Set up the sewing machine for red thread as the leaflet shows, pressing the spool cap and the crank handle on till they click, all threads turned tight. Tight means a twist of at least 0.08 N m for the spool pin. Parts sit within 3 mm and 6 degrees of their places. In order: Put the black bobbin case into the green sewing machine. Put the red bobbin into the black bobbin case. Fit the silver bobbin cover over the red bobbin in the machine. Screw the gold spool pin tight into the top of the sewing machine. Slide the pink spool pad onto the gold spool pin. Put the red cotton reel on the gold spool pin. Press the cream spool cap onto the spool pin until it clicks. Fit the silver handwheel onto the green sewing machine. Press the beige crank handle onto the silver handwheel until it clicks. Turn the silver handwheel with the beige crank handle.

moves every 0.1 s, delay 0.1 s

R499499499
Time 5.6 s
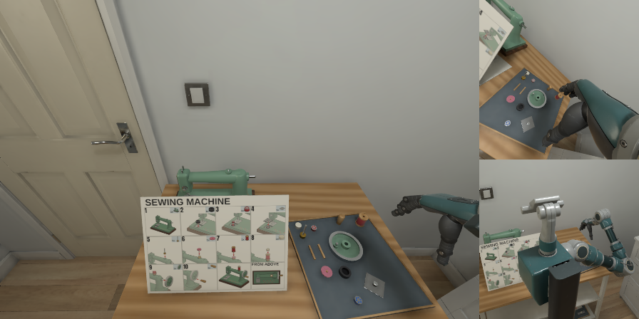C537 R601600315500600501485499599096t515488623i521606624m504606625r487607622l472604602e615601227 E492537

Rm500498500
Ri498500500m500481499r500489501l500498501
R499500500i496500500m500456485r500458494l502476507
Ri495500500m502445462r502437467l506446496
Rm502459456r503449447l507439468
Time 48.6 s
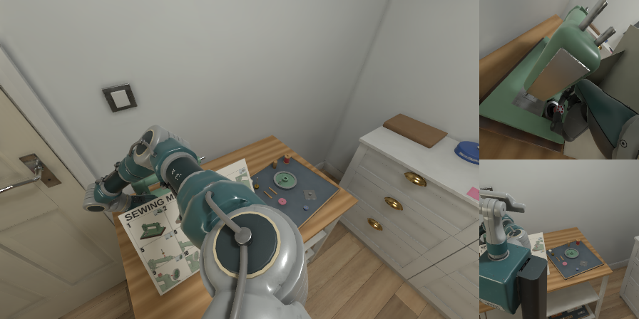C543 R417672358501600500588499548008t518531607i519561608m506545563r490543556l478542551e459574337 E420543

Ri500495498
hold
hold
hold
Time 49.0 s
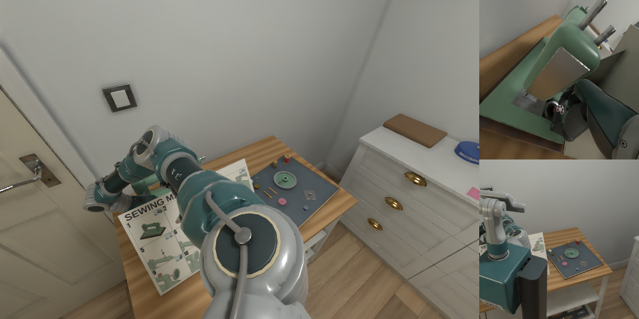C543 R417672358501600500588499548008t518530607i518561608m506544566r490542558l479541553e459574337 E420543

hold
R503499500
hold
hold
hold
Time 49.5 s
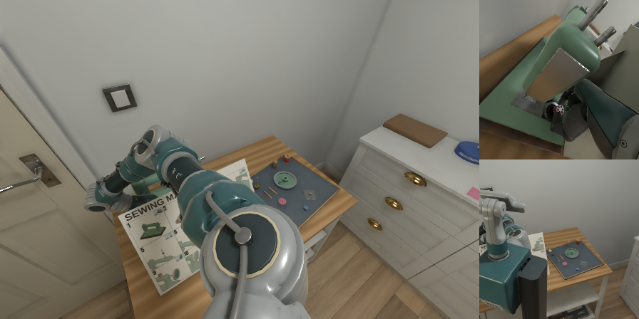C543 R418672358501600500588499548008t518530607i518561608m506544566r490542558l479541553e459574337 E420543

hold
R501501499
R501503500499500501500
R502504501499500502500
R502504501499500502500
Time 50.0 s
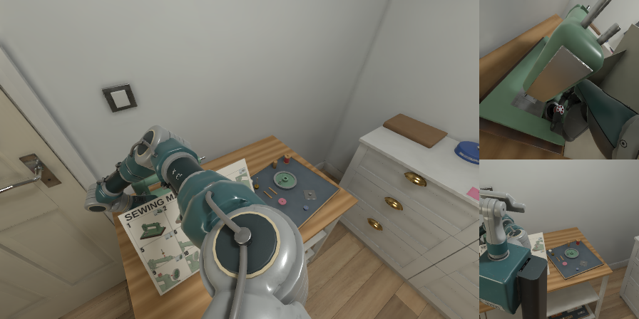C543 R418673358501600500588499548008t518530607i518561608m506544566r490542558l479541553e459574337 E420543

R501505500499500502500
R501504499
R501503499
R501501499
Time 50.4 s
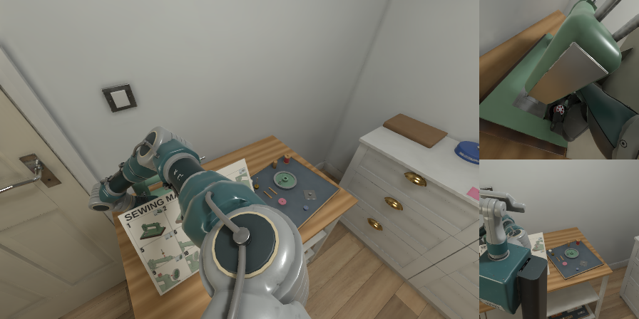C543 R418675359498600498588502548008t518530607i518561608m506544566r490542558l479541553e460575337 E420543

R501500499
R501500499
hold
R500500499
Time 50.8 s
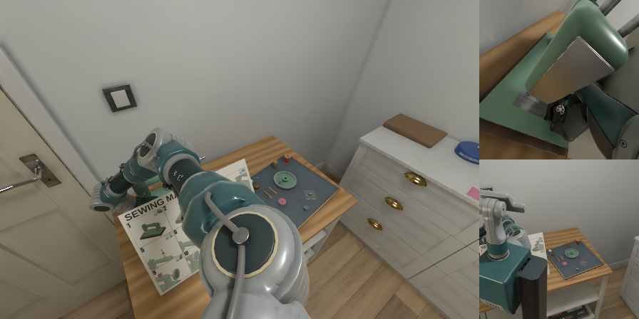C543 R418676359498600498588502548008t518530607i518561608m506544566r490542558l479541553e460576337 E420543

hold
R500500498
R501500498
R502500498
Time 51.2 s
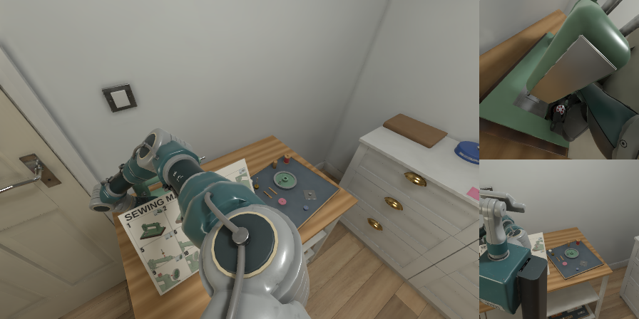C543 R417676359498600498588502548008t518530607i518561608m506544566r490542558l479541553e460576337 E420543

hold
R502500499m500500501r500500501l500500501
Ri501495497
R502499500
